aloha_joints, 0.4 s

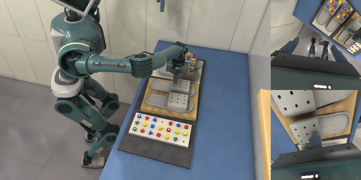R joints 104 29 -114 82 -75 75 -23, 531 -159 100, 0 0 -100, -95 32 0, 0. L joints 141 23 -125 72 -44 97 -143, 484 168 384, 0 0 -100, 0 -100 0, 110. Torso joints 344. Base. Camera 242 -1096 971, 5 71 -70, 100 -9 -1
[2.467, 0.402, -2.175, 1.256, -0.765, 1.695, -2.493, 1.00, 1.816, 0.508, -1.992, 1.424, -1.301, 1.313, -0.405, 0.00, 0.344, 0.000, 0.000, 0.000]

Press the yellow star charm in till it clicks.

[2.456, 0.392, -2.176, 1.235, -0.765, 1.700, -2.501, 1.00, 1.773, 0.497, -2.005, 1.402, -1.318, 1.282, -0.415, 0.00, 0.342, 0.000, 0.000, 0.001]
